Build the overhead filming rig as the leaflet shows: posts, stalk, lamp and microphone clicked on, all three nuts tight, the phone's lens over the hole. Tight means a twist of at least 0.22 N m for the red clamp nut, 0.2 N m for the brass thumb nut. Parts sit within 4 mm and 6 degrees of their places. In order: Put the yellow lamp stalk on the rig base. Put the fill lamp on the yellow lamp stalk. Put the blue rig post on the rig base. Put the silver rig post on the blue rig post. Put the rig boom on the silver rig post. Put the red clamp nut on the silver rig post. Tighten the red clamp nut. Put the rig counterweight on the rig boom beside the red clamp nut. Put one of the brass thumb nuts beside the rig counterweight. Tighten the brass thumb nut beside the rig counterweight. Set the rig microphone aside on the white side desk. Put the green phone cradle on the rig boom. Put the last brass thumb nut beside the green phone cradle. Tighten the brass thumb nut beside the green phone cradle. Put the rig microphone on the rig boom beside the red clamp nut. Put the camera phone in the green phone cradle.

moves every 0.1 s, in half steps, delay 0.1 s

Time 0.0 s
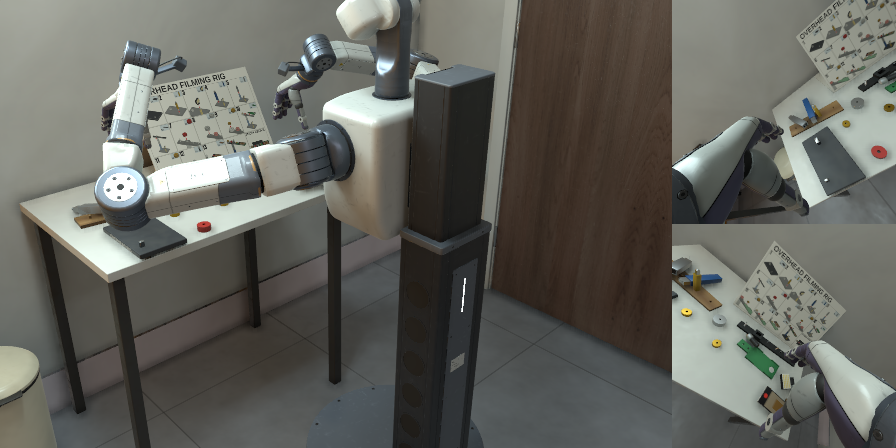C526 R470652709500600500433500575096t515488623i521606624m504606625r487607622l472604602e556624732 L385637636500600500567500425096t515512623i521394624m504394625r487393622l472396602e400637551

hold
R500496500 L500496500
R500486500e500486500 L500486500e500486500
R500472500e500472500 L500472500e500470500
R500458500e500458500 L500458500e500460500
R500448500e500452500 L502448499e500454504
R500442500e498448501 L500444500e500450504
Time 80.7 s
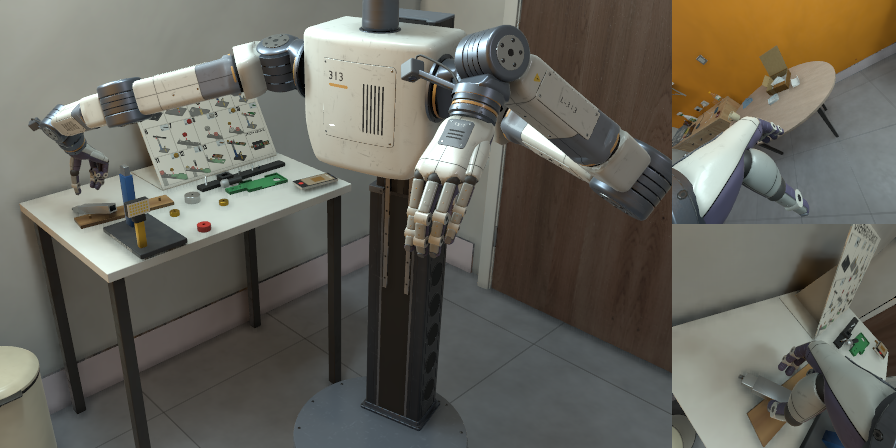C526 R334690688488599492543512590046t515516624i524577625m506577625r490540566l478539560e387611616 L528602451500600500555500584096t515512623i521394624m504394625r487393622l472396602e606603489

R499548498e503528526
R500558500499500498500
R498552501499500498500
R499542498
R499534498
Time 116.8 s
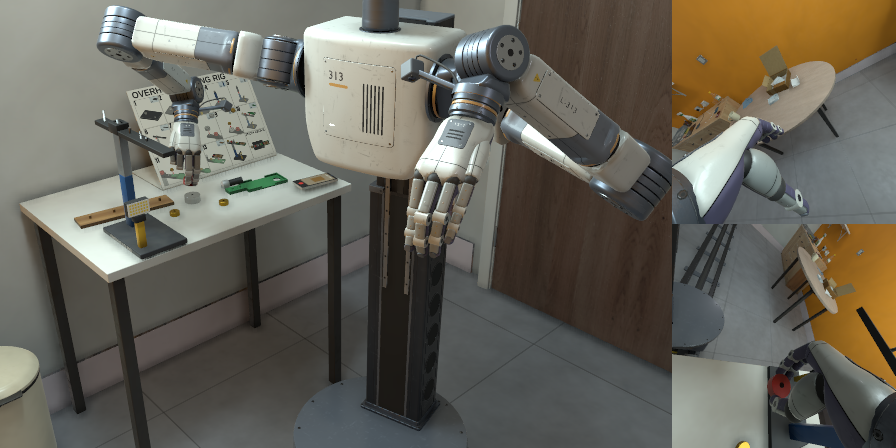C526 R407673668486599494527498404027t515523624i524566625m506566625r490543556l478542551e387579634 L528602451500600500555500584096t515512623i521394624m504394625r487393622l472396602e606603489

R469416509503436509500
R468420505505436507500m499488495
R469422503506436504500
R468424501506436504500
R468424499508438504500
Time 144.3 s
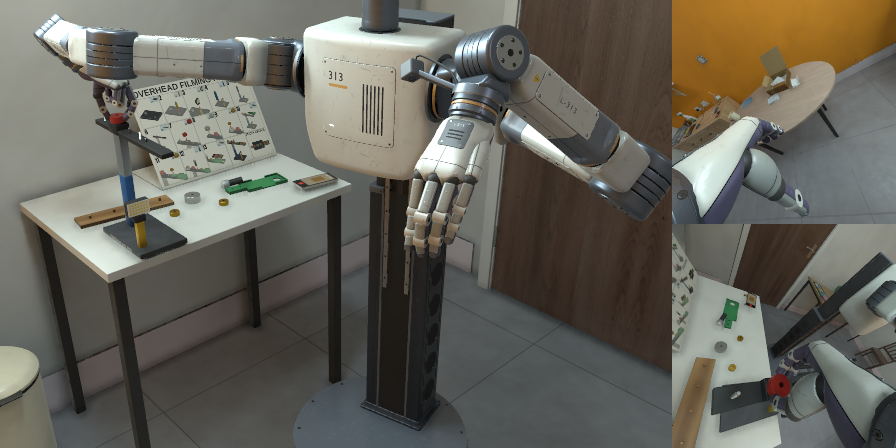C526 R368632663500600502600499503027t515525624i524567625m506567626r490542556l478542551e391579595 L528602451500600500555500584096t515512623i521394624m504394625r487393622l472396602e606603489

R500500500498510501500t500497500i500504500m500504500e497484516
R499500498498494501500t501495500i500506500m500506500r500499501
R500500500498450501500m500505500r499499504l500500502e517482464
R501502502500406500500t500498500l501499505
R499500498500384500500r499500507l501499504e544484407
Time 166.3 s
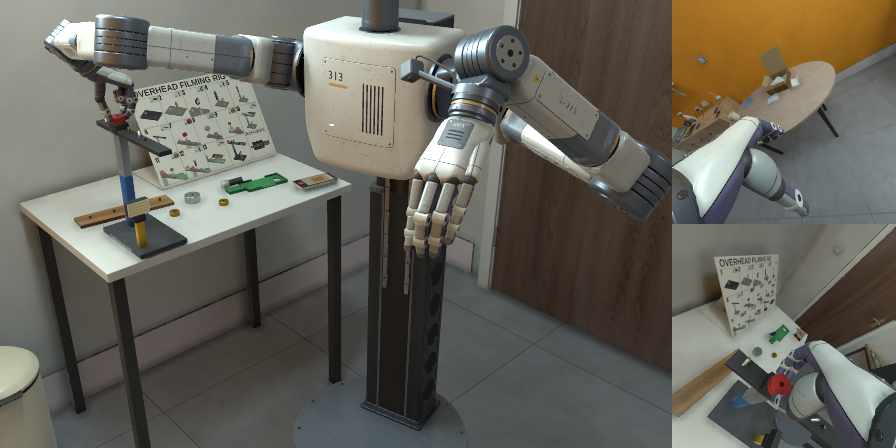C526 R368633663500600500568500573025t513527624i523567625m505567625r491541558l479541553e401572579 L528602451500600500555500584096t515512623i521394624m504394625r487393622l472396602e606603489

R503500501500532500500e484504525
R503498501500524500500
R503498501498518501500t512543478m500479490r500501499
R504500500500514500500
R504500500500512500500t514544478r500501499
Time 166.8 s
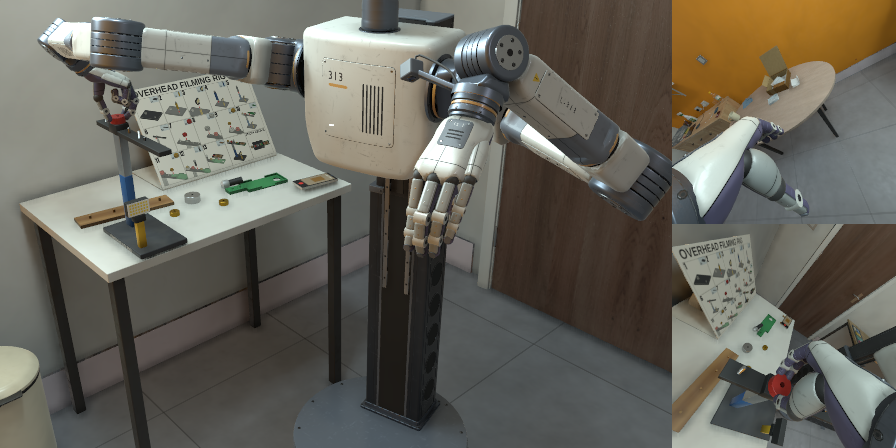C526 R368633664500600500583500556025t510527624i523566625m506568625r490542556l478542551e398573583 L528602451500600500555500584096t515512623i521394624m504394625r487393622l472396602e606603489

R502498499500512500500
R503498501498512501500
R503500501500514500500t515544478m498478490
R503500501500514500500
R502498499500512500500
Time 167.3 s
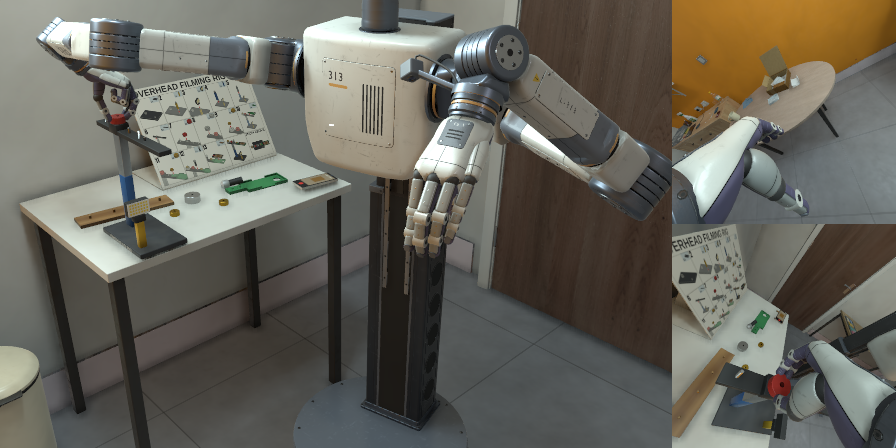C526 R368633664500600500588500548025t510527624i524566625m507568625r490543556l478542551e396574585 L528602451500600500555500584096t515512623i521394624m504394625r487393622l472396602e606603489

R502498499498512501500t516544478i497479492
R501500502500498500500
Rt517544477
hold
hold
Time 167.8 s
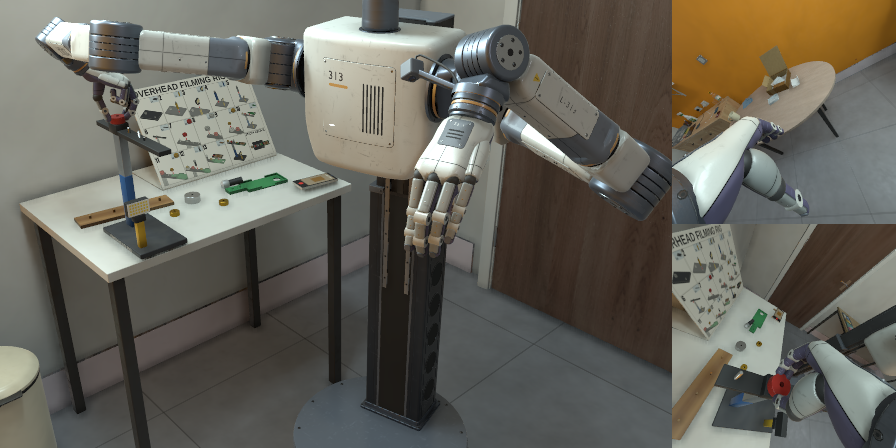C526 R368633664500600500589500546025t512527624i524566625m507568625r490543556l478542551e396575586 L528602451500600500555500584096t515512623i521394624m504394625r487393622l472396602e606603489

R501500502
Rt513535485i497483494m498483493
R501500502500496500500t505513497i499494498m499494498
R501500502500488500500t500499500i500501500m500501500
Rt500497500i500503500m501503500
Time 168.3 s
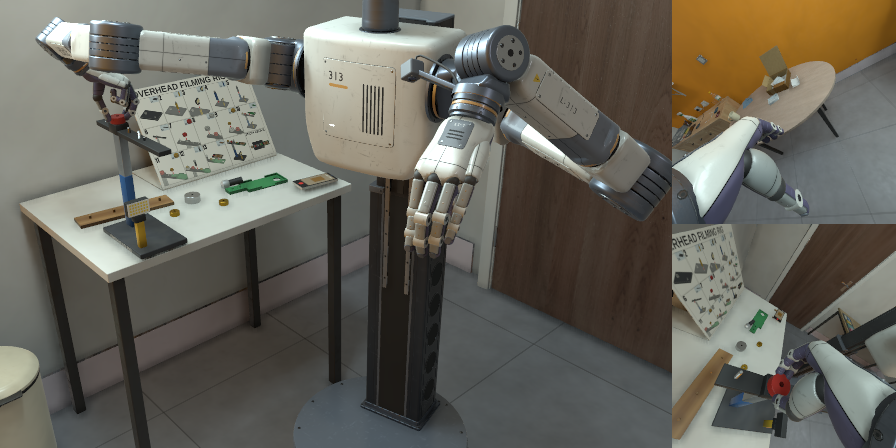C526 R368633664500600501588500548026t512526624i525567625m507568625r490543556l478542551e396575585 L528602451500600500555500584096t515512623i521394624m504394625r487393622l472396602e606603489

Rt500496500i500505500m501505500
R500500500500500500500t502492500i499509500m500509500r500500503l500499504
Rt503493500i499505500m499505500r500499504l500499503
Rt502497500m499501500r500498507l501498506
R500486500t501495500i500505500m499504500r500499504l500499503
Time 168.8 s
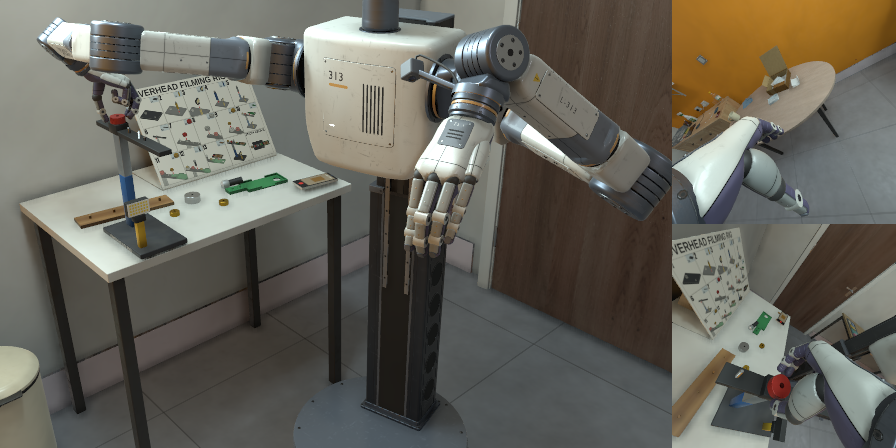C526 R368633664500600501586500551043t514518624i524575625m507576625r490542558l478541553e397575584 L528602451500600500555500584096t515512623i521394624m504394625r487393622l472396602e606603489

R500462500r500501504e505476502
R503444514500496500500t501493500i500509500m500509500r500500502l500500502e507466506
R509444535499490503500m500506500r500500502e503466514
R518468566500480504500e496470525
R523508596500468504500r500499501l500500502e488480536
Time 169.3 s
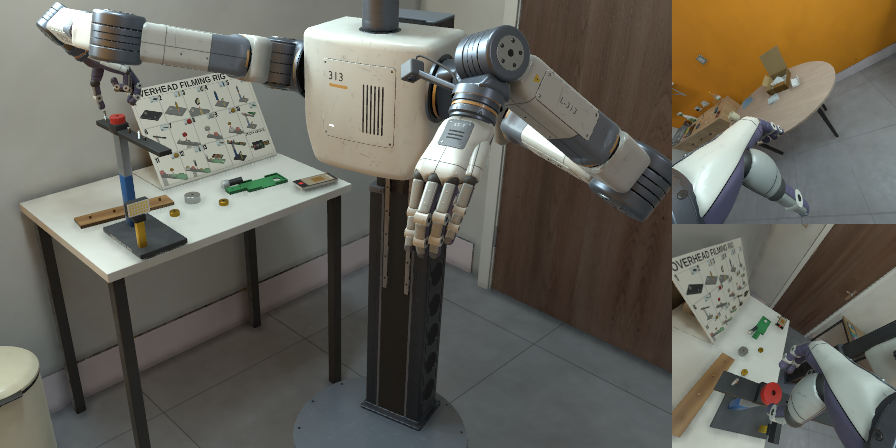C526 R369623667499600500584500554057t515511624i524583625m506583625r490541564l478540558e397570586 L528602451500600500555500584096t515512623i521394624m504394625r487393622l472396602e606603489

R527548607500460504500r500499501e482490545
R529580602500456504500r500499501l501500501e481498547
R530600583500456504500r500500501e482502545
R537612565499458503500e481506547
R541616553501462502500e483502551
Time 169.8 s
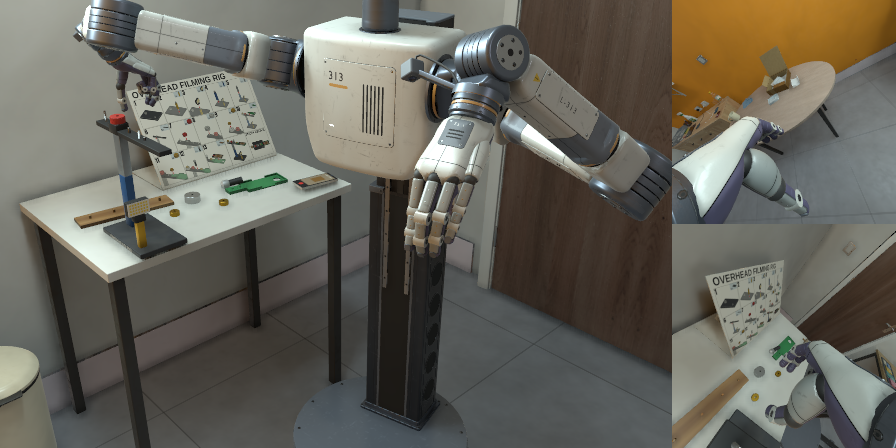C526 R375636690496600498562504578060t515509624i524584625m506584625r490540566l479540559e394566596 L528602451500600500555500584096t515512623i521394624m504394625r487393622l472396602e606603489

R545620547501464502500e483500564
R548622542503466501500e483500581
R551622539502468499500e485500597
R549622535504468499500e489504619
R550622533504468499500
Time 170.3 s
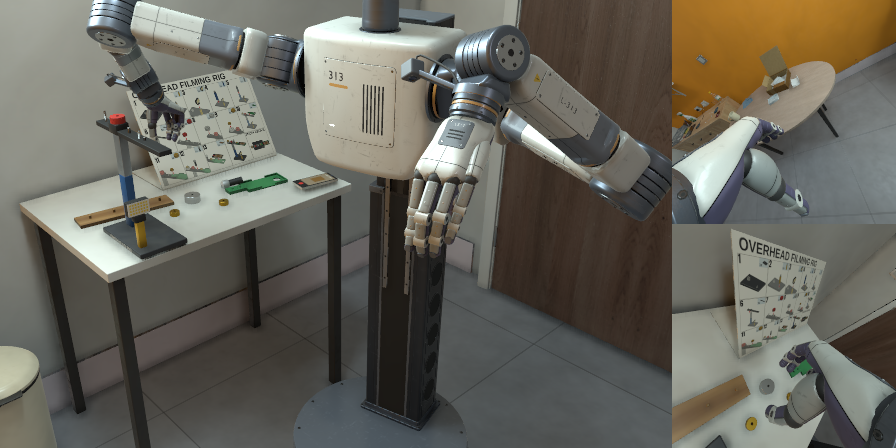C526 R386665702497600496535505593060t515509624i524584625m506584625r490540566l479540559e389566615 L528602451500600500555500584096t515512623i521394624m504394625r487393622l472396602e606603489

R548616527504468499500
R540606517505470496500
R529582509506476498500
R518554504504484499500
R511530500
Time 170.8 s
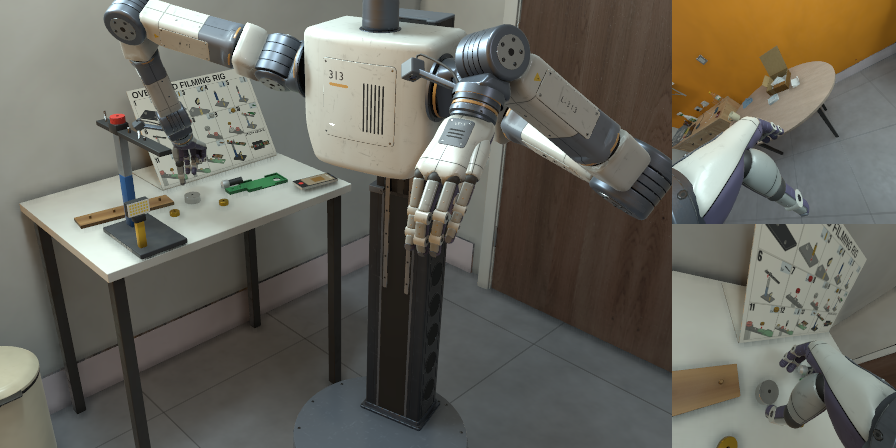C526 R397692708500600499510501599060t515509624i524584625m506584625r490540566l479540559e390572645 L528602452500600500555500584096t515512623i521394624m504394625r487393622l472396602e606603489

R504514500500496500500
R503506501
hold
hold
hold
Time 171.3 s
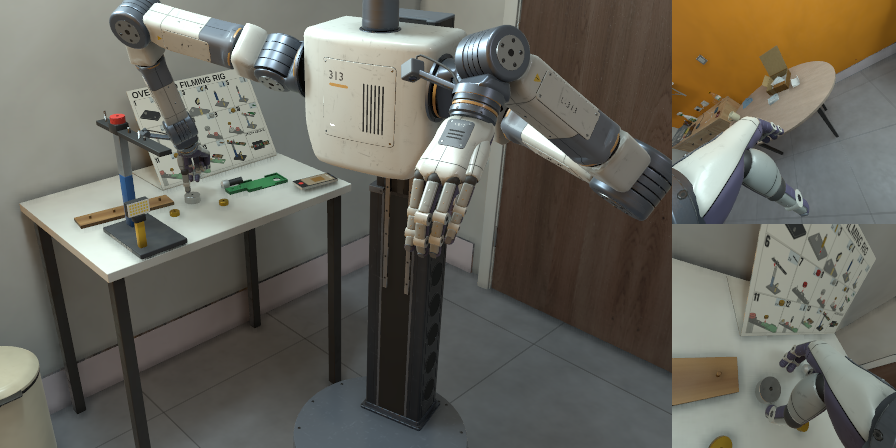C526 R399696708500600500506500600060t515509624i524584625m506584625r490540566l479540559e391574650 L528602451500600500555500584096t515512623i521394624m504394625r487393622l472396602e606603489

R500516500
R500532500e497530510
R503538501e499534513
R501534502503500501500e502528516
R500530500e501526515
R500524500
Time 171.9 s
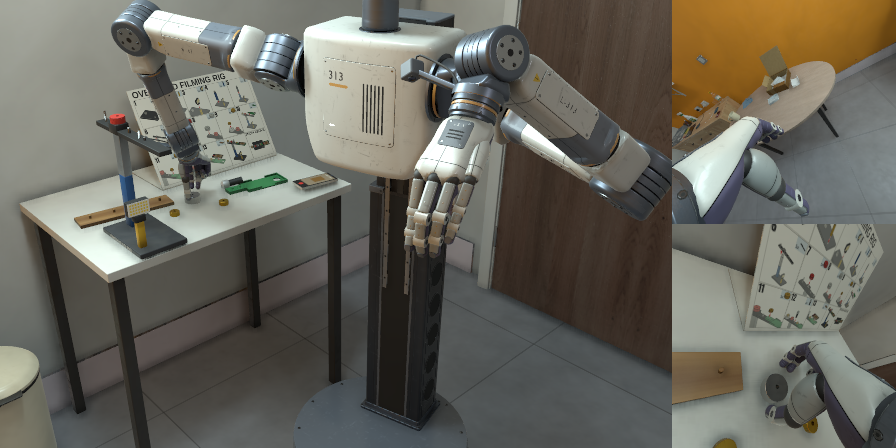C526 R399703708500600500506500600060t515509624i524584625m506584625r490540566l479540559e391580653 L528602451500600500555500584096t515512623i521394624m504394625r487393622l472396602e606603489

R500514500
hold
hold
Rt500505500i500495500m500495500
hold
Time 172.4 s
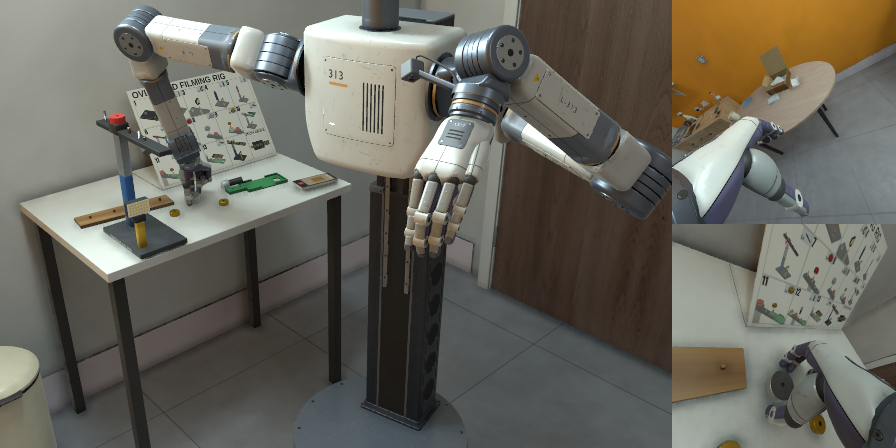C526 R399706708499600501506499600060t515509624i524584625m506584625r490540566l479540559e391583654 L528602451500600500555500584096t515512623i521394624m504394625r487393622l472396602e607602489

Rt500505500i500495500m500495500
Rt500504500i500495500m500495500
Rt500504500i500495500m500495500
Rt500504500i500495500m500495500
Rt499504500i500495500m500495500
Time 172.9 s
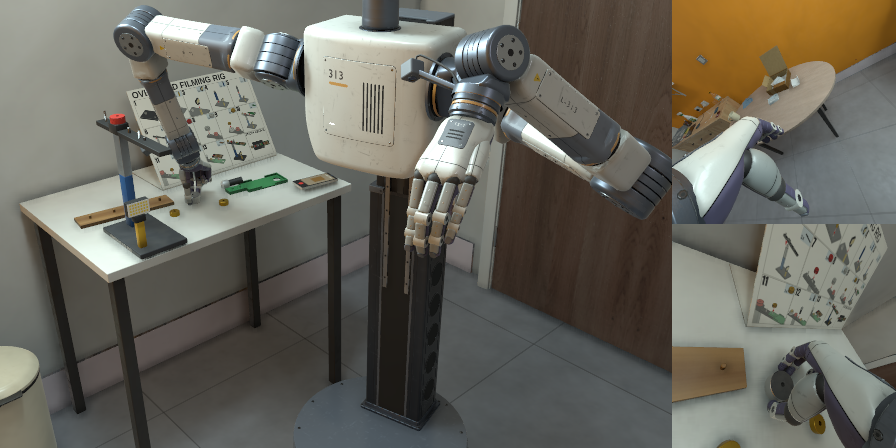C526 R399706708499600501506499600044t516516624i524576625m506576625r490540566l479540559e391583654 L528602451500600500555500584096t515512623i521394624m504394625r487393622l472396602e607602489

Rt499504500i500495500m500495500
Rt500499500i500496500m500495500
Rt500499500i500498500m500498500
Rt501512498i499496499m500495498r500500499l500500499
Rt502526494i499491498m500491496r500500497l500500497
R500496500t503534490i498487497m499487495
